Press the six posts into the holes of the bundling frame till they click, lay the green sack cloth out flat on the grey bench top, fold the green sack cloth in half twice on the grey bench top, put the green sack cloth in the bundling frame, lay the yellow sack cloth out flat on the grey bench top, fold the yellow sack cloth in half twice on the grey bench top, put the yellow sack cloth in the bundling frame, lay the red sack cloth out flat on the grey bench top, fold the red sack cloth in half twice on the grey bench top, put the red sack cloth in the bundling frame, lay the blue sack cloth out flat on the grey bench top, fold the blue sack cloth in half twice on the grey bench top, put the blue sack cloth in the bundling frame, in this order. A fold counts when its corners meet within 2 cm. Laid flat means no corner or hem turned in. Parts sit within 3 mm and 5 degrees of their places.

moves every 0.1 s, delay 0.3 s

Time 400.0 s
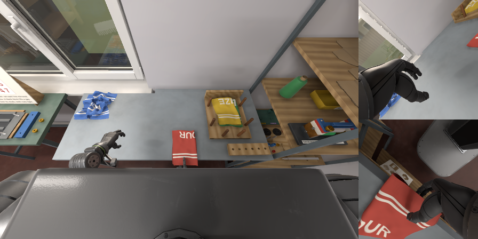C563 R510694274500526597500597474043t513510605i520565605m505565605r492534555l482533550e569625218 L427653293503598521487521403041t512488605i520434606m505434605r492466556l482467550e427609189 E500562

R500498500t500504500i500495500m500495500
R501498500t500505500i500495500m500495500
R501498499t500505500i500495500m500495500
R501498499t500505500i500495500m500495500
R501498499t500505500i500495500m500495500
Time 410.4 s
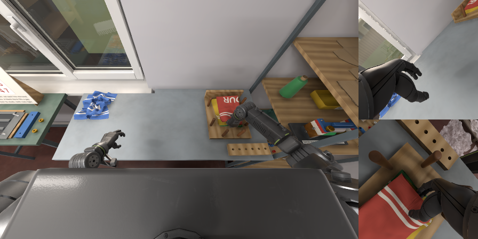C563 R587675337500572569501569428035t513516605i520563606m505563605r491535554l481533549e607602258 L427652293503598521487521403041t512488605i520434606m505434605r492466556l482467550e427609188 E500562

R500499499r500500501l501500501
R500498499e503496502
Rr500499501e503495502
R500497499
hold
R499497498
R499494491496500500500e506493500
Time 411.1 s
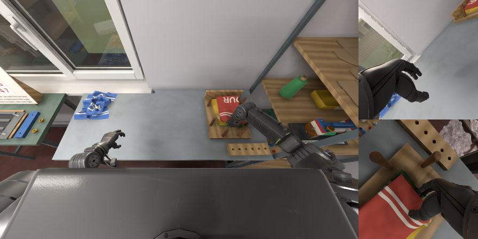C563 R587675337500572569501569428034t513516605i520563606m505562605r492534555l482533550e607601259 L427652293503598521487521403041t512488605i520434606m505434605r492466556l482467550e427609188 E500562

R500488483493500500500e513485500
R501475479e522474499
R500462481e528465498
R497453485502500500500e528463496
R492449490506500500500e524466494
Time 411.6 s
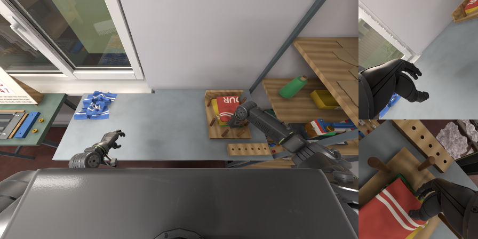C563 R587672333500575566501566425034t513516605i520563606m505562605r492534556l482533550e609599259 L427653293503598521487521403041t512488605i520434606m505434605r492466556l482467550e427609188 E500562

R483450495510500501500e517475493
R474452499512500501500
R466457501514500501500
R461462502514500500500
R457467502514500500500e496502509
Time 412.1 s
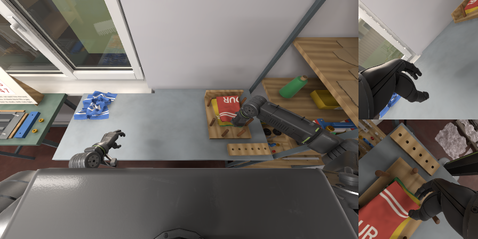C563 R583651329500569572500572431034t513516605i520563606m505562605r492534556l482533550e620584256 L427652293503598521487521403041t512488605i520434606m505434605r492466556l482467550e426609188 E500562

R456471502514499500500e494501515
R461476501512499500500e494498517
R469482500509500501500e494498516
R480489500506500501500e496498511
hold
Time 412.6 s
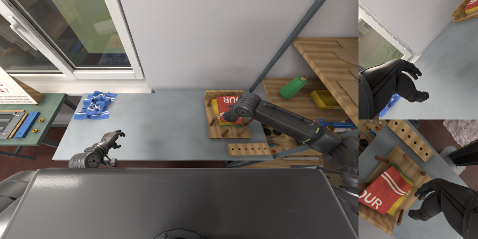C563 R566637331500554584501584446034t513516605i520563606m505562605r492534556l482533550e619584260 L427652293503598521487521403041t512488605i520434606m505434605r492466556l482467550e427609188 E500562

hold
hold
hold
R499499499
R495500498500502503500
R486502497500507509500e495510498
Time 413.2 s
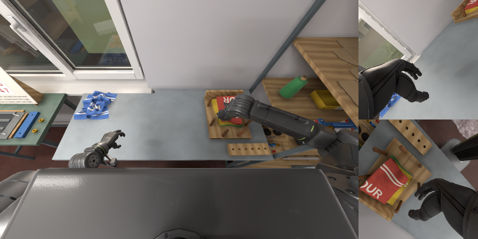C563 R561634331499550587500587450034t513516605i520563606m505562605r492534556l482533550e618583263 L427652293503598521487521403041t512488605i520434606m505434605r492466556l482467550e427609188 E500562

R476504495500512518500e491519494
R466505493500519526500e487529489
R460505490498526534500e483536483
R458504488496533541500e479542475
R460504486492540547500e476546465
R468504484489547551500e472547454
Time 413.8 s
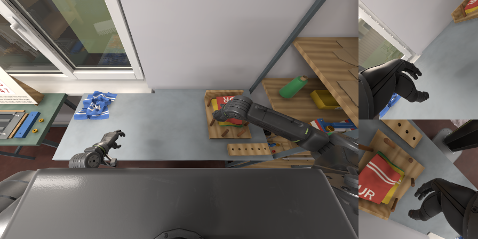C563 R553636329502550587474584452034t513516605i520563606m505562605r492534556l482533550e614592260 L427653293503598521487521403041t512488605i520434606m505434605r492466556l482467550e427609188 E500562

R480505483485554554500e469545442
R497507481482559554500e467539431
R514511479480562553500e466531422
R532516475479564550500e465521416
R547520470479565546500e464510414
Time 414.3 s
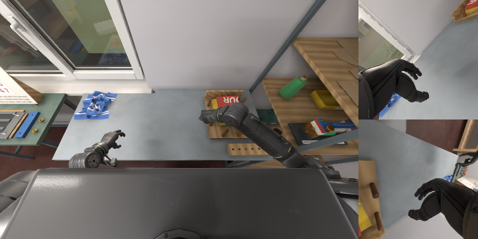C563 R539638323513568572407534485034t513516605i520563606m505562605r492534556l482533550e603611241 L427653293503598521487521403041t512488605i520434606m505434605r492466556l482467550e427609188 E500562

R558523465481563540500e465500416
R563523459483559533500e467491422
R564521457486552525500e470485431
R559517457489544519500e473482443
R549512462492535513500e478483456
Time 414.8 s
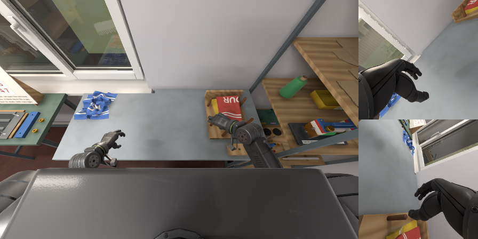C563 R555646311505593535430478568034t513516605i520563606m505562605r492534556l482533550e589615207 L427652293503598521487521403041t512488605i520434606m505434605r492466556l482467550e427609189 E500562

R535508471495525508500e483487469
R521504483497515504500e489492482
Re494497492
R503501498 L500500501
hold
